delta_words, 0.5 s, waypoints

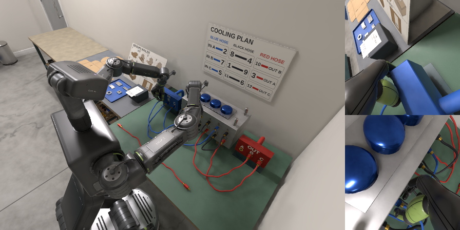R 134 775 809, -35 84 40, 62 53 -57, 26, tips 15 26 124, 24 67 126, 6 68 126, -10 40 66, -22 39 60. L -62 831 1011, 21 94 -27, 71 -34 -62, 9, tips 12 -35 124, 24 -60 126, 4 -58 125, -10 -43 56, -22 -42 51. Base. Camera 922, 1 70 71, 100 -2 0

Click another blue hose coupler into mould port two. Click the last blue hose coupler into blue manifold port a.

R right 1 down 3 away 1 tipright 1 close 1t500500500i499500499r500500500l501500499 L right 1 up 1 away 2 tipaway 0 close 9t507472488i497516494m501515492r500500500l501501501 B500500500
